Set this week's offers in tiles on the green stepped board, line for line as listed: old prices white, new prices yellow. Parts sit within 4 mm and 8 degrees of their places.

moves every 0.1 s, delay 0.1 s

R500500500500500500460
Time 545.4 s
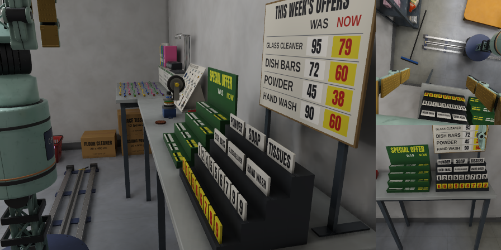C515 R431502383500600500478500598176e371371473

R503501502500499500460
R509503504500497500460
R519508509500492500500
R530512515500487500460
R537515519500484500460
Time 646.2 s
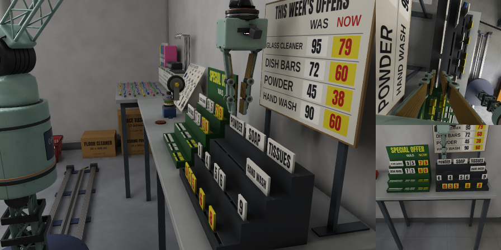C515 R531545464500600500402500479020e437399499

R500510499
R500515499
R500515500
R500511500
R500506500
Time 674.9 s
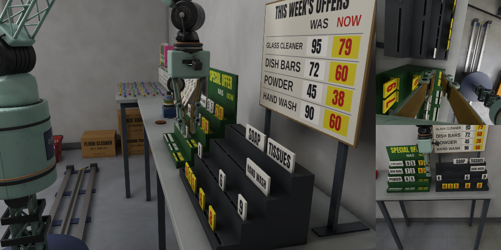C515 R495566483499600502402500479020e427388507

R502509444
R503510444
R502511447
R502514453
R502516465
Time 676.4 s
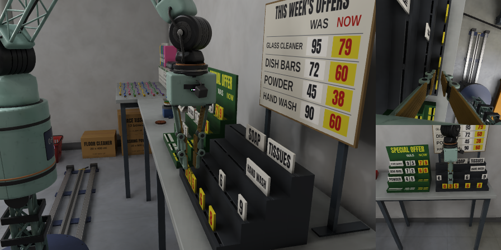C515 R497580446500600500402500479020e433403481

R500515500
R500512500
R500507500
hold
hold
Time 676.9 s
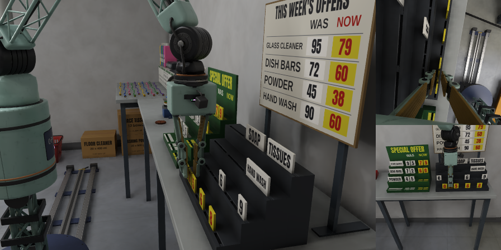C515 R497585446500600500402500479020e435406480

R500500500500500500480
hold
R500500500
hold
hold
hold
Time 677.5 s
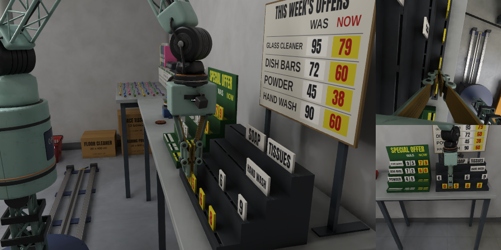C515 R497585446500600500402500479004e435406480

R500499500
R500494500
R500487500
R500475500
R500466501
R500463506
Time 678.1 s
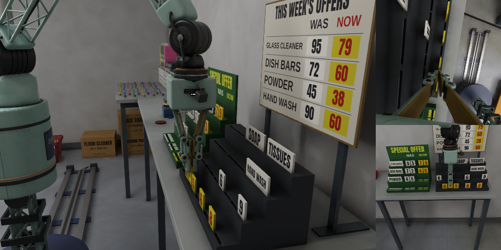C515 R497580446500600500402500479004e432403482

R500466513
R500473527
R500479541
R501485550
R500489553
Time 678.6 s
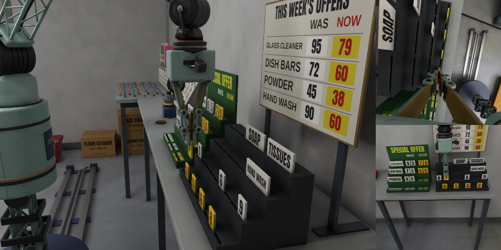C515 R497564457501600499402500479004e425392492

R500490552
R500491553
R500491553
R501491552
R501494550
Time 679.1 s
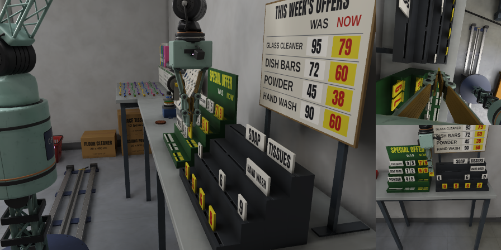C515 R497558484500600498402500479004e423385509

R500499546
R500511535
R500520523
R501526510
R501526503
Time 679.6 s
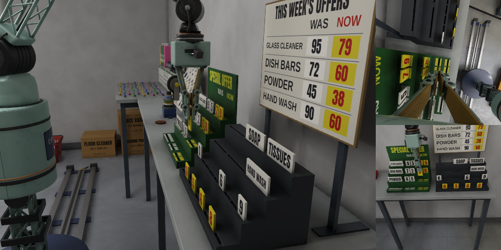C515 R497561505499600498402499479004e425384520

R500520500501500499500
R500513500
R500505500
hold
hold
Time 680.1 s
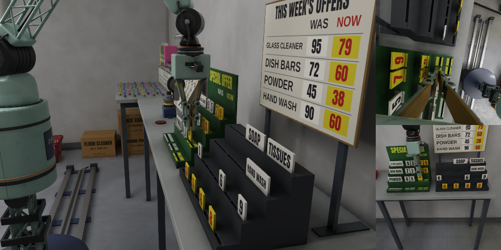C515 R497570506500600500402500479004e430389519

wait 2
R499501500
R499503500
R500504499
R500505499
R500505500
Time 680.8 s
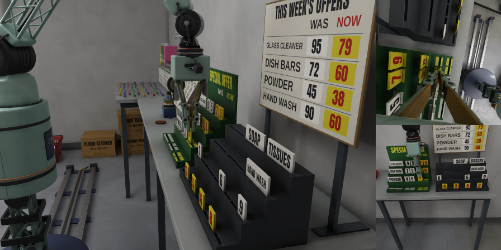C515 R497570506500600500402500479004e431389519

R500505500
R500506500
R500505500
R500505500
R500504500
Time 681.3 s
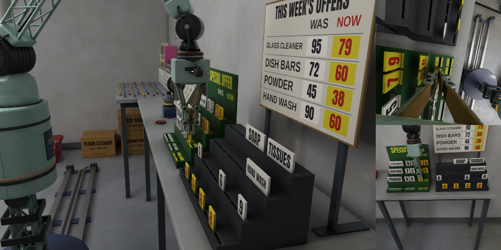C515 R497573506500600500402500479004e433391518

R500503500
hold
hold
R500500500
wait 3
R500500500500500500514
hold
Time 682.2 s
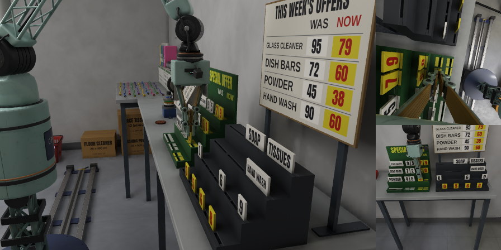C515 R497574506500600500402500479004e433391518

hold
hold
hold
hold
R500498500
R500493500
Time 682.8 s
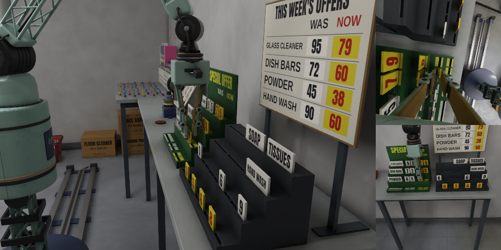C515 R497574506500600500402500479020e433391518

R501484498
R501475494
R501473484
R503479468
R505490453
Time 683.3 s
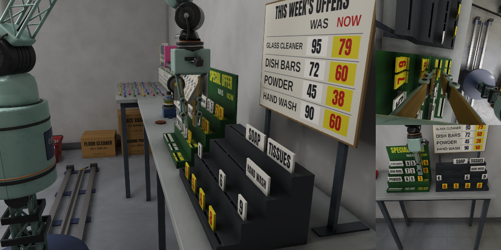C515 R498563499501600500402501479020e426386516

R505500446
R505505443
R505506442
R506506442
R506506443
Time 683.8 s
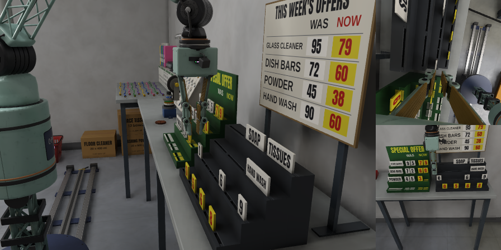C515 R500564473500600501402500479020e427390502

R506506443
R505507443
R505507442
R505507442
R506506442
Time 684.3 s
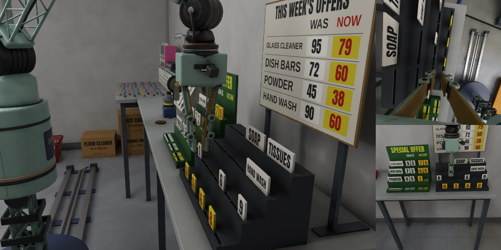C515 R504567440499600502402500479020e430401481

R506507443
R506507443
R505507442
R505507444
R505509447
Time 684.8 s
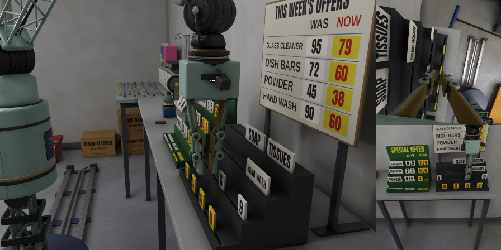C515 R506569413499600502402500479020e431411467

R505512453
R504516463
R503517475
R501515487
R500510496
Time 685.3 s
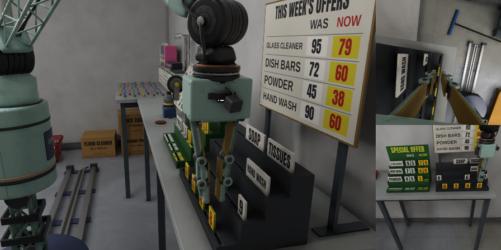C515 R508576394499600502402500479020e433424454

R500505500
hold
hold
R500505500
R500511500
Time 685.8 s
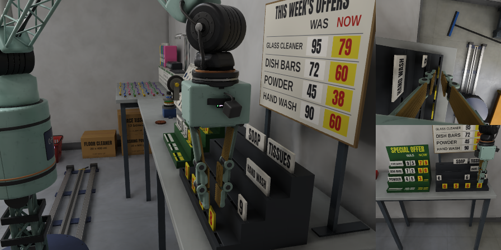C515 R508578393500600500402500479020e434425453

R500515500
R500514500
R500511500
R500508500
hold
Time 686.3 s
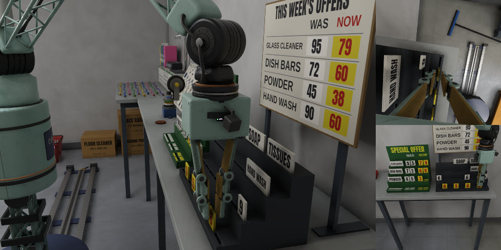C515 R508585393500600500402500479020e435428452

hold
hold
R500500500500500500480
hold
hold
hold
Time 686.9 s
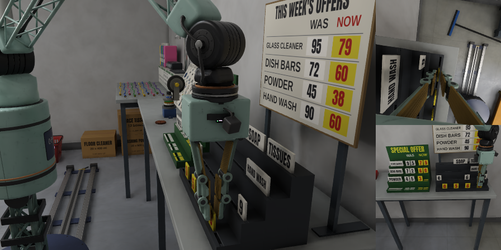C515 R508585393500600500402500479008e435428452

hold
hold
R500497500
R500490500
R500479500
R500468500
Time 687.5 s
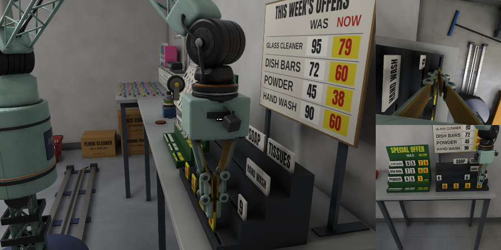C515 R508584393500600500402500479004e435427452

R500462504
R499464511
R498473524
R497480540
R496486552
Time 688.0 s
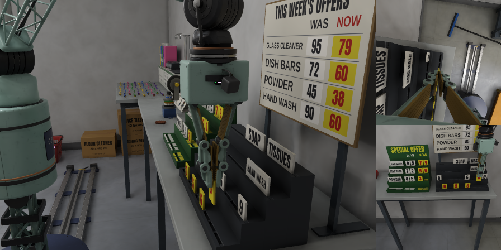C515 R508567398501600499402501479004e430416459

R496490556
R495493556
R495494556
R495494556
R496494556
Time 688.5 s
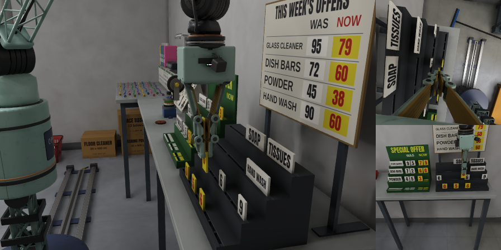C515 R505562427501600498402501479004e428401476

R495494556
R495494556
R495495557
R496494557
R495494557
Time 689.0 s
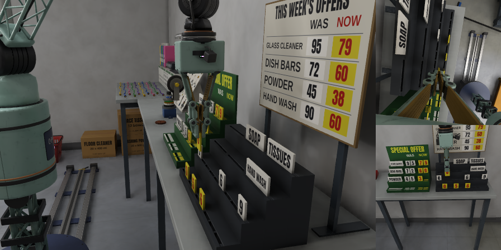C515 R503559456501600498402500479004e425392493

R495494556
R495496555
R496498554
R497505547
R498514536
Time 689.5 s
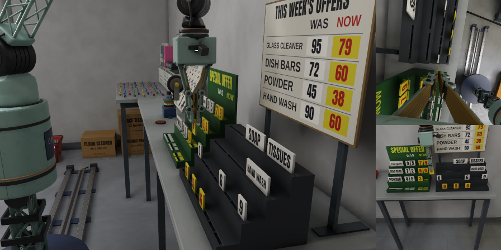C515 R500556488501600498402500479004e423384513

R499523522
R499528509
R500526501
R501518499
R500509500
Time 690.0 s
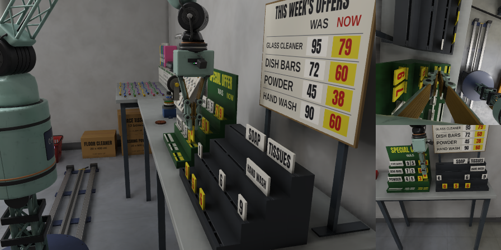C515 R499567496499600500402499479004e430389514

hold
hold
hold
R500501500
R500503500
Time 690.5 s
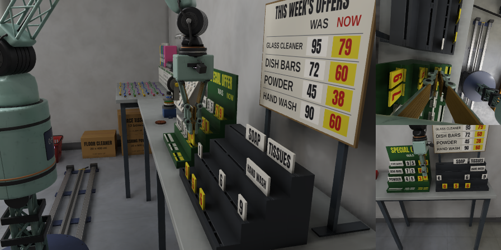C515 R499569496500600500402500479004e431390513

R500504500
R500504500
R500504500
R500505500
R500506500
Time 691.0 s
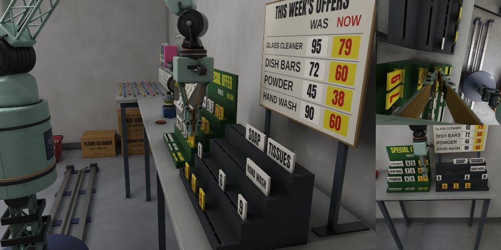C515 R499571496500600500402500479004e432391513

R500505500
R500505500
R500505500
R500505500
hold
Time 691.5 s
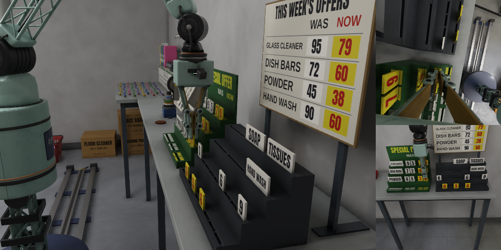C515 R499574496500600500402500479004e434393512

hold
R500500500
hold
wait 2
R500500500500500500514
hold
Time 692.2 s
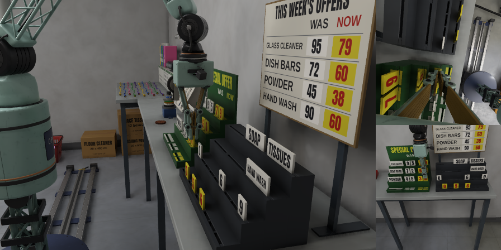C515 R499574496500600500402500479004e434393512

hold
hold
R500498500
R500493500
R501484498
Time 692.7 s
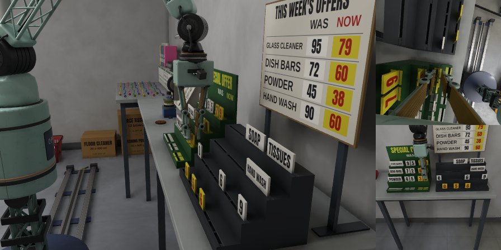C515 R499573496500600500402500479020e433392512

R502474494
R505469484
R511472468
R516480455
R518488448
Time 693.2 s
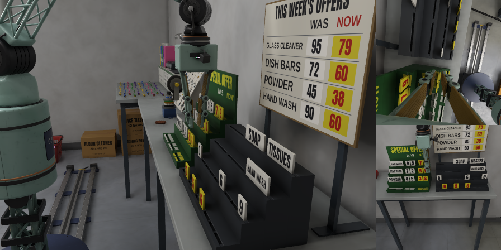C515 R503559484500600500402500479020e427388508

R519492446
R519495444
R519495444
R519494445
R519495445
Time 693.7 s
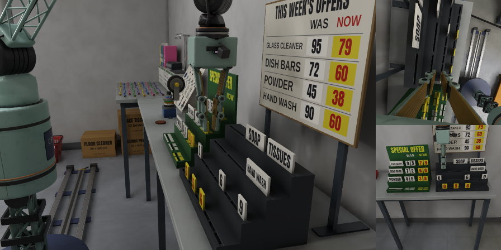C515 R513555456499600501402499479020e431396492

R519495445
R519495445
R519495445
R519495445
R519495445
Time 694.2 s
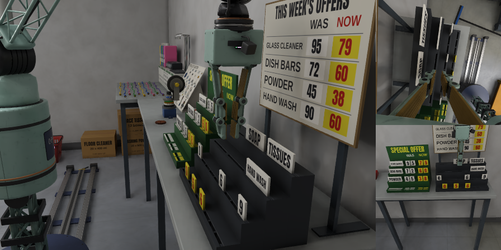C515 R522552430499600501402499479020e434406480

R518496446
R518498448
R516503453
R513508463
R509512474
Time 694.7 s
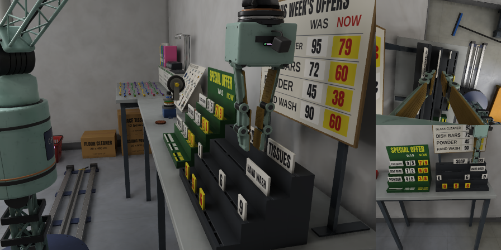C515 R531552403499600502402499479020e441425463

R505513486
R502511495
hold
hold
hold
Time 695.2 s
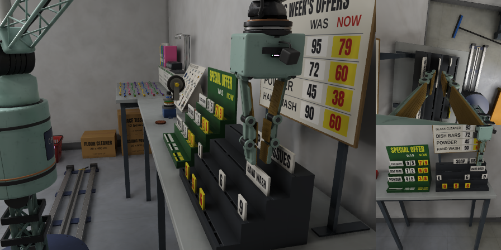C515 R533556399500600500402500479020e442429461

hold
R501506500
R500511500
R500516500
R500515500
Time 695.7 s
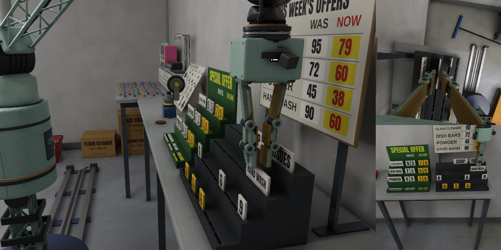C515 R533559399500600500402500479020e442429461

R501511499
R500506500
R500502500
hold
hold
R500500500500500500480
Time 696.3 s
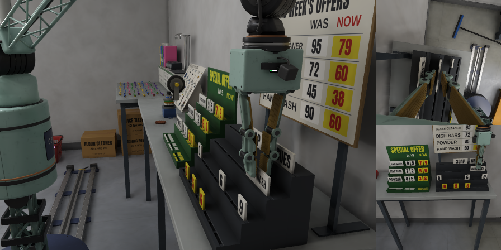C515 R533563399500600500402500479020e443431460

hold
hold
hold
hold
hold
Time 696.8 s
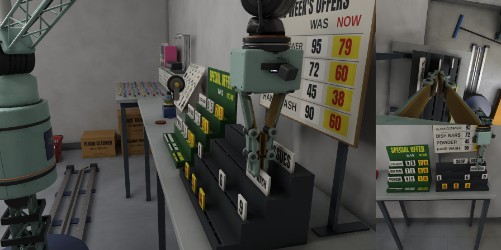C515 R533563399500600500402500479004e443431460

R499497500
R499490500
R500479500
R500467500
R499463504
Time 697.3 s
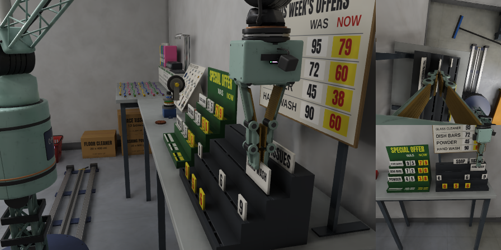C515 R533557399500600500402500479004e442429461

R496468510
R492479522
R486490537
R482498548
R480503553
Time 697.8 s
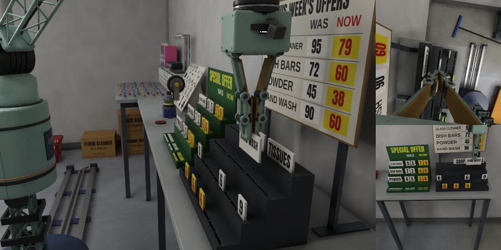C515 R528545410501600499402501479004e437416468

R480506554
R480507553
R480507553
R480507553
R480507553
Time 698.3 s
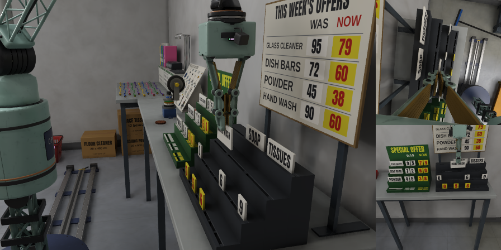C515 R517549441501600498402501479004e429397487

R480507553
R480508553
R480507553
R480508553
R480507553
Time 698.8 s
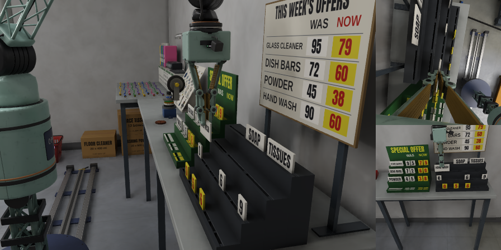C515 R506553469501600498402501479004e425388502

R481508553
R480507553
R479508553
R480508553
R481508553
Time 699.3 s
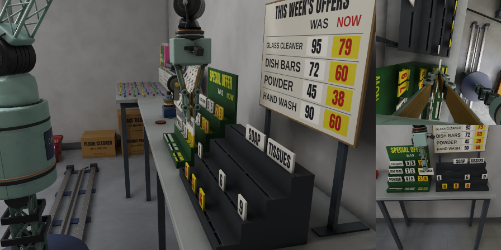C515 R496557494501600498402501479004e422383513

R481508553
R480507553
R480507554
R480508554
R481508554
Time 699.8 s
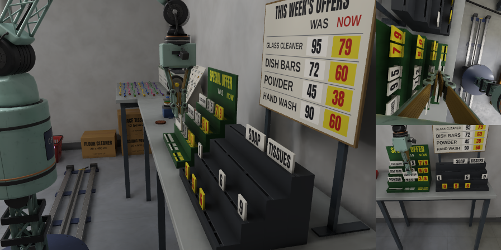C515 R484562525501600498402500479004e419379532

R481509553
R481511552
R483516546
R487522536
R492528523
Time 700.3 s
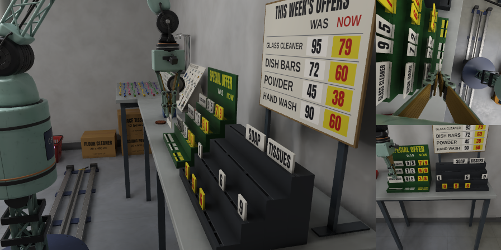C515 R475568548501600498402500479004e419379545

R497531510
R500527502
R501518499
R501509500
R500504500
